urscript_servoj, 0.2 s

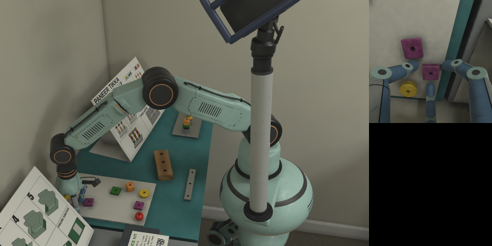R joints -35 51 70 -6 52 -44, 491 367 27, 0 0 -100, 13 99 0, 48, tips 0 -32 146, 28 16 147, -27 16 146. Torso joints 269. Base. Camera -152 996 978, 30 -76 -58, -92 -39 4
servoj([-0.6181, 0.8946, 1.2192, -0.1039, 0.9081, -0.7639])
rq_move(170)
set_thumb([0.000, -0.032, 0.146])
set_index([0.028, 0.016, 0.147])
set_middle([-0.027, 0.016, 0.146])
set_torso([0.269])
set_base([0.000, 0.000, 0.0000])

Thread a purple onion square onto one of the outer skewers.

servoj([-0.6181, 0.8965, 1.2183, -0.1042, 0.9070, -0.7634])
rq_move(169)
